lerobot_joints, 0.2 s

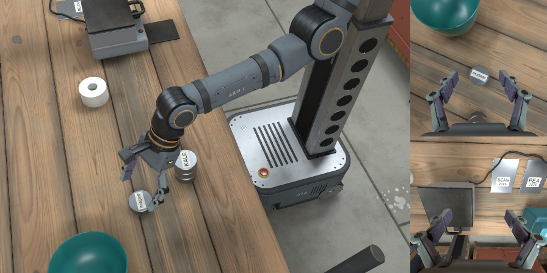R joints 49 0 48 0 -97 0, 641 -216 165, 0 0 -100, 0 -100 0, 106. L joints 28 18 56 7 -56 -162, 648 420 67, 46 21 -86, 42 -91 0, 86. Torso joints 889. Camera 661 896 940, -18 -54 -82, -96 29 2
{"right_j1.pos": 48.6, "right_j2.pos": 0.0, "right_j3.pos": 48.1, "right_j4.pos": -0.1, "right_j5.pos": -96.6, "right_j6.pos": 0.0, "right_grip.pos": 100, "left_j1.pos": 27.6, "left_j2.pos": 17.9, "left_j3.pos": 55.8, "left_j4.pos": 6.8, "left_j5.pos": -55.6, "left_j6.pos": -161.8, "left_grip.pos": 81, "t1.pos": 889.1}

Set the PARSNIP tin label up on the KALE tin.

{"right_j1.pos": 48.7, "right_j2.pos": 0.0, "right_j3.pos": 48.0, "right_j4.pos": -0.1, "right_j5.pos": -96.6, "right_j6.pos": 0.0, "right_grip.pos": 100, "left_j1.pos": 27.8, "left_j2.pos": 17.6, "left_j3.pos": 54.2, "left_j4.pos": 6.5, "left_j5.pos": -54.2, "left_j6.pos": -161.8, "left_grip.pos": 81, "t1.pos": 889.0}
